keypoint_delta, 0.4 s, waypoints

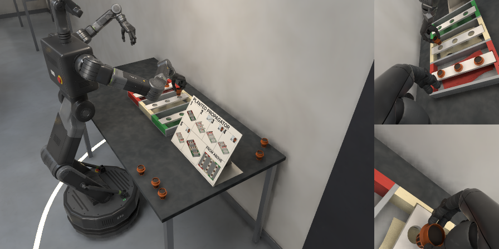R -53 1035 1834, 0 100 0, 84 0 54, 28, tips 14 24 124, 23 65 126, 6 70 125, -10 43 56, -22 42 51. L -405 824 2120, 0 100 -1, -79 0 61, 72, tips 15 -3 124, 24 -90 126, 6 -90 125, -10 -40 66, -21 -39 60. Base. Camera 1157, 0 59 81, 100 -1 0

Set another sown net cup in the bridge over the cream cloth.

R505516512513501509489501494t501508498i499497499m500494498r500500500l501500500 L500500500503500497496500503t500500500i500499500m500499500r500500500l500500500 B500500500
